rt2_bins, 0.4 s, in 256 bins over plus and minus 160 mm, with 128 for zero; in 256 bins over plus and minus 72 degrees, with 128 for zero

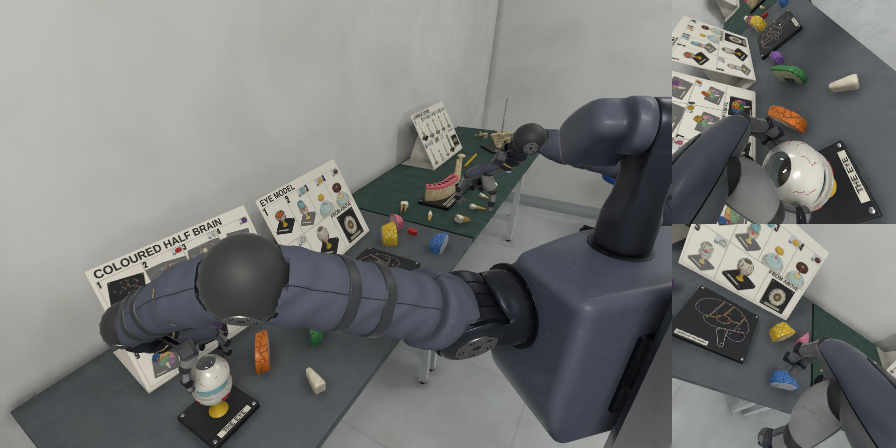R 543 -86 263, 0 0 -100, 87 50 0, 69, tips 15 5 124, 24 88 125, 6 89 125, -10 40 66, -21 40 59. L 266 630 131, 0 0 -100, -75 66 0, 72, tips 15 -3 124, 24 -90 125, 6 -90 125, -10 -42 56, -22 -42 51. Base. Camera -327 489 730, 86 -18 -47, -23 -97 -4

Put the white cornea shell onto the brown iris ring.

0 128 128 128 128 128 128 73 128 128 128 128 128 128 128 128 128 128 128 128 128 128 128 128 128 113 128 128 125 104 128 128 128 128 128 128 128 128 128 128 128 128 128 128 128 128 128 128
